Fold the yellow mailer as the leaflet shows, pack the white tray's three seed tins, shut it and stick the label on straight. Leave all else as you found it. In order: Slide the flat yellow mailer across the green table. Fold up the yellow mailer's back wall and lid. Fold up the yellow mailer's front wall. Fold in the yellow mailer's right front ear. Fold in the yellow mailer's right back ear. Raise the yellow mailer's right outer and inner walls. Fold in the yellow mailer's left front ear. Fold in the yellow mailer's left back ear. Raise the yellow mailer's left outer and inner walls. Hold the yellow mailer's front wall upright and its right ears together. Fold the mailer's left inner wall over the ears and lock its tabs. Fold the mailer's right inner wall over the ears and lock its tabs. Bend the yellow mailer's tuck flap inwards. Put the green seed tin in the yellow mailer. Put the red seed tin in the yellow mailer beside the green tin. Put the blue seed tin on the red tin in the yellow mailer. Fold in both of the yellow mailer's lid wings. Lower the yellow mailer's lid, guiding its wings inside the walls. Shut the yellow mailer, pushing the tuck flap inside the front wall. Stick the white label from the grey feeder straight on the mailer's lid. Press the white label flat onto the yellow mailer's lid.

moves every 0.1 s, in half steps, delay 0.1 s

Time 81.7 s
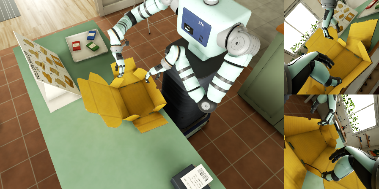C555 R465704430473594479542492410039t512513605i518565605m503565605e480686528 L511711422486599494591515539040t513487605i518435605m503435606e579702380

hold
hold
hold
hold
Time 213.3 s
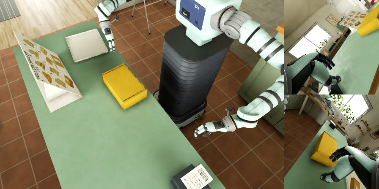C555 R451700472503600492524492403048t513509605i518570606m503569606e470669563 L565702331456588482586547521031t513483604i518439606m504439605e656656390

R489498487498498501500 L568504414500464516500
R489496485 L568502414500464516500
R489496487500498500500 L562502420501466515500e485554511
R493498494 L538502452500478508500
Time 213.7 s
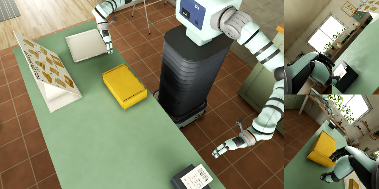C555 R448700469503600492526491404048t513509605i518570606m503569606e469669559 L579702312452583471571556542031t513483604i518439606m504439605e655668394

R498498500
hold
hold
hold
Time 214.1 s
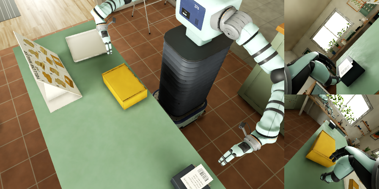C555 R448700468503600492526491404048t513509605i518570606m503569606e469669558 L581703310452582469569557545031t513483604i518439606m504439605e654669394

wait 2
L501494502
R501496504
hold
L499496504
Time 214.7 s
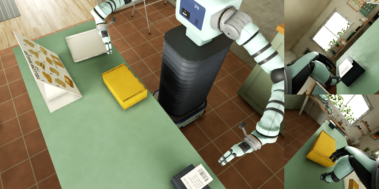C555 R448700469502600492526492404048t513509605i518570606m503569606e469669559 L581703310452582469569557545031t513483604i518439606m504439605e654669394

hold
R500498502 L498506501494500509500t500499500i500502499
L492526498487500521500t500494499i500505499m500501500
L489540495481500528500t500499500i500501500m500499500
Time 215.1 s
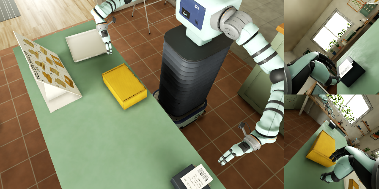C555 R448700469502600492526492404048t513509605i518570606m503569606e469669558 L580704309448579466566562543030t513482604i518440605m504439605e651679397

L485540494480500530500t500495500i500503500m500501500
L482538496483500529500t500501501i500499501
L481534495484500523500t500497500i500502500e413562510
L479526493488500518500t500501500i500499500e418542501
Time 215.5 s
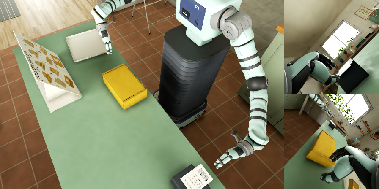C555 R448700469502600492526492404048t513509605i518570606m503569606e469669558 L576713307433560457551580533026t513479604i517442605m504440605e632697401

L480520491490500514500t500501500e430524491
L478512491494500509500e442510486
L476506488497500505500e454500485
L477500486
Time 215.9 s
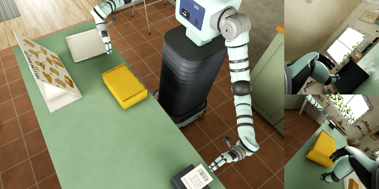C555 R448700469502600492526492404048t513509605i518570606m503569606e469669559 L571717305427550454543586527026t513480604i518441605m504441605e619700399

L477500486
L482498489
L493496496
hold
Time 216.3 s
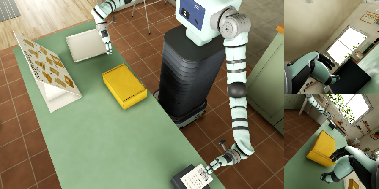C555 R448700469502600492526492404048t513509605i518570606m503569606e469669559 L566718302427550454542587527026t513480604i518441605m504441605e615699396

hold
Lt500496500i500505500m500504500
hold
Lt500496500m500504500
